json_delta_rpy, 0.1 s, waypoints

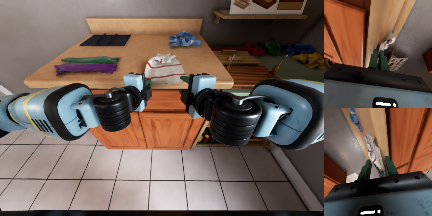R 542 -75 927, 92 26 -31, -32 -1 -95, 39. L 586 55 906, 92 -27 -29, 30 -1 95, 5. Base. Head 0 49. Camera 236 0 1156, 66 0 -75, 0 -100 0

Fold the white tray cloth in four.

{"right": {"position": {"x": 0.2, "y": 0.3, "z": 0.7}, "rotation": {"roll": 0.0, "pitch": 0.2, "yaw": 0.0}}, "left": {"position": {"x": 0.0, "y": 0.0, "z": 2.0}, "rotation": {"roll": 0.2, "pitch": 0.5, "yaw": -0.3}, "grip": 0.00}, "head": {"pan": 0.1, "tilt": 0.0}}
